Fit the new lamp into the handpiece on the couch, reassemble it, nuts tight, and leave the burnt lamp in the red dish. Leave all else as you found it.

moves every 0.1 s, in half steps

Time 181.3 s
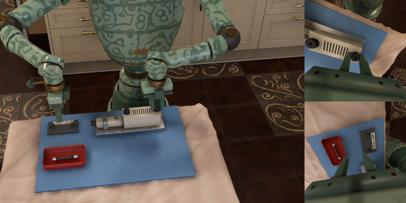C540 R418762535500600500485500599043e368701588 L504774560500600500597500523025e570712589

L501500503500618500500
L501500503502618501500
L501500503502616501500
L502502501501616503500
L502502501501602503500
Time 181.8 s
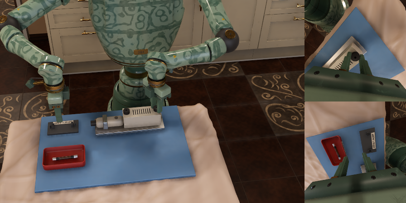C540 R418762535500600500485500599043e368701588 L503774560500600500555500416025e570715590

L502500501500580500500
L502500501500548500500
hold
hold
hold
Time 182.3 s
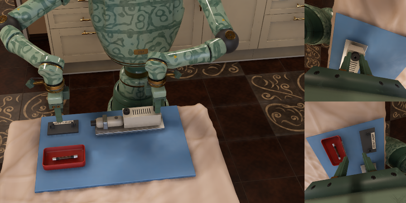C540 R418762535500600500485500599043e368701588 L503774560500600500519500402025e570716591

L502500501500468500510
L502500501500434500508
L502500501501408498500
L500500500501390498500
L499500502500382500500
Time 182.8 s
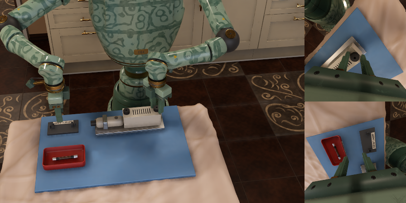C540 R418762535500600500485500599043e368701588 L504775560500600500574500433033e570714590

L499498502500382500500e503494499
L500498500500384500500
L499498502498382499500
L499498502499382497500
L500498500501382498500
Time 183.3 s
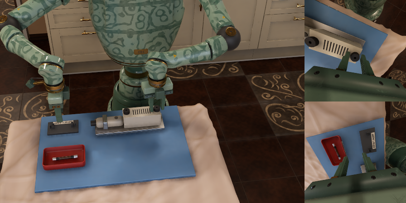C540 R418762535500600500485500599043e368701588 L504775560500600500592500538033e570711589

L500500500500382500500
L499500502500382500500
L502498501500384500500e501494498
L500498500500382500500
L499500502500384500500
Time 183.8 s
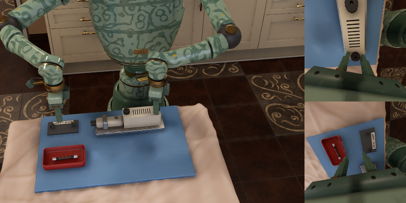C540 R418762535500600500485500599043e368701588 L504775560500600500506500600033e571708588

L499500502501384498500
L500498500501382498500
L500498500500382500500
L499498502500382500500
L500498500500384500500
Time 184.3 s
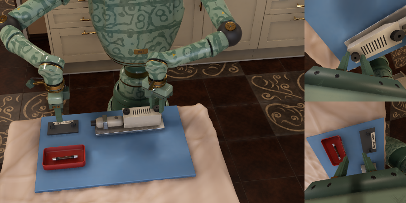C540 R418762535500600500485500599043e368701588 L504775560500600500413500549033e570704586

L499500502500382500500
L499498502500382500500e500492496
L499498502500384500500
L500500500501384498500
L500498500501398498500
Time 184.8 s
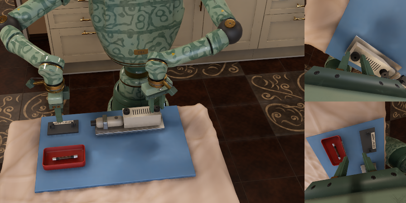C540 R418762535500600500485500599043e368701588 L504775560500600500417500444033e570701585

L500498500500424500481
L500498500499484502500
L502500501500544500500
L500500500500580500500
L500500500499596502500
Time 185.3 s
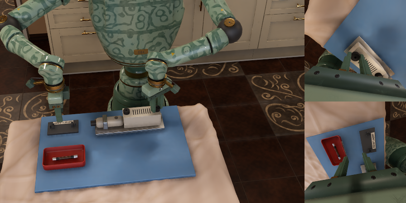C540 R418762535500600500485500599043e368701588 L504775560500600501417501445025e570701584

L501500498499602502500
L501500498500602500500
L501500498499598502500
L501500498499600502500
L500500500499602502500
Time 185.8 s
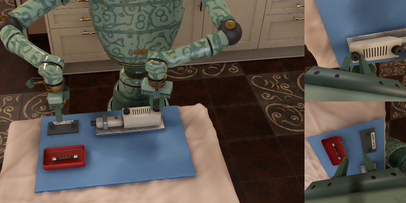C540 R418762535500600500485500599043e368701588 L504775560500600501407500536025e570704586

L500500500499600502500
L500500500499598502500
L500500500499596502500
L500500500499582502500e502516507
L500500500501564503500
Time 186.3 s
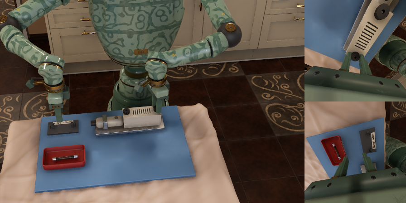C540 R418762535500600500485500599043e368701588 L504775560500600500470500595025e571707587

L500500500502558501500
L500500500500556500500
L500500500500554500500
L500500500500556500500
L500500500500556500500
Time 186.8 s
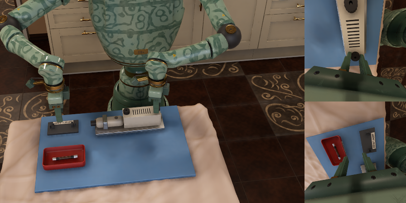C540 R418762535500600500485500599043e368701588 L504775560500600500523500597025e571708588

L500500500502554501500
L500500500502556501500
L499500502500556500500
L499500502500556500500
L499500502502556501500
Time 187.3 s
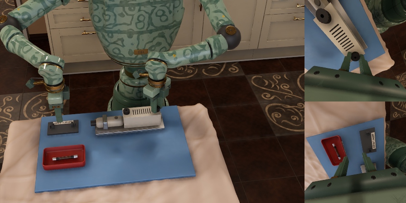C540 R418762535500600500485500599043e368701588 L504775560500600500565500576025e571710588

L499500502502554501500
L499500502500554500500
L499500502500556500500
L501500503502556501500
L502500501502556501500
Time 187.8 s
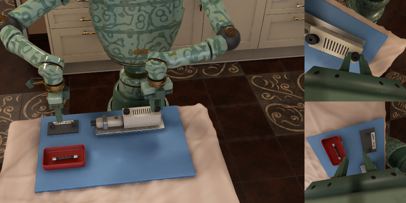C540 R418762535500600500485500599043e368701588 L503775560500600500596500528024e570711589

L502500501500552500500
L502500501500540500500
L500500500500488500500
hold
hold
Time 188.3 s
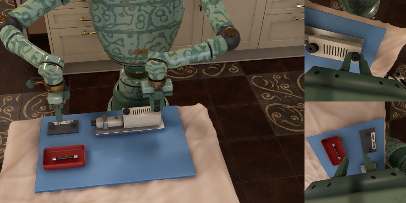C540 R418762535500600500485500599043e368701588 L504775560500600501599500512023e570712589

hold
hold
L502500501500516500500
L502500501500530500500
L502500501500524500500
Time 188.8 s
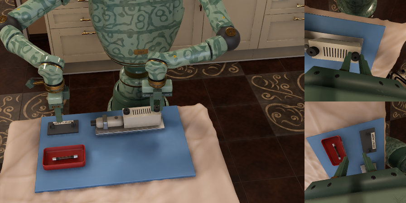C540 R418762535500600500485500599043e368701588 L504775560500600501600500504023e570712589

hold
hold
L501500503500504500519
hold
hold
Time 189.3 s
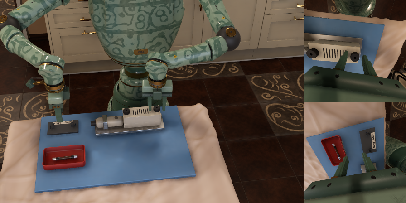C540 R418762535500600500485500599043e368701588 L504775560500600501600500499042e571712589

L500498500
L500494500
L500480500
L500462500500504500500
L508444503500528500500
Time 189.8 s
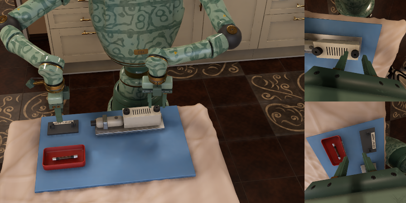C540 R418762535500600500485500599043e368701588 L504769560500600501600500494042e571709588

L519436507500556500528
L538442512500582500500
L556452516500600500500
L560462518500606500500
L554470516500608500500
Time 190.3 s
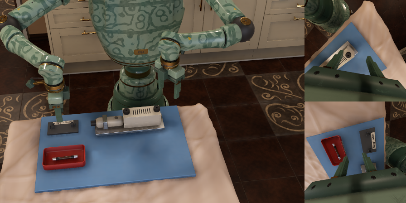C540 R418762535500600500485500599043e368701588 L516755564500600500561500421070e582703591

L538480512500600500500e530514524
L525488507502588501500
L514494503501554498500
hold
L499500502500502500500
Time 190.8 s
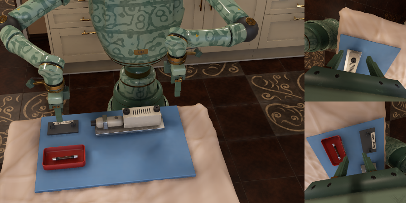C540 R418762535500600500485500599043e368701588 L521753565500600500513500401070e587705595

L499500502
hold
hold
hold
hold
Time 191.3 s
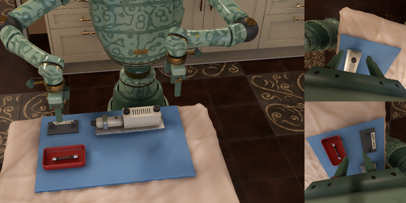C540 R418762535500600500485500599043e368701588 L521753565500600500513500401070e587706595

hold
hold
hold
hold
hold
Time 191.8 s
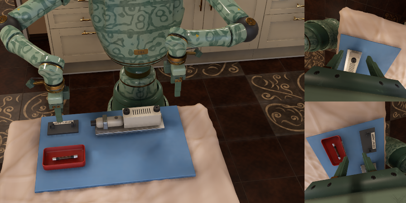C540 R418762535500600500485500599043e368701588 L521753565500600500513500401070e587706595

done
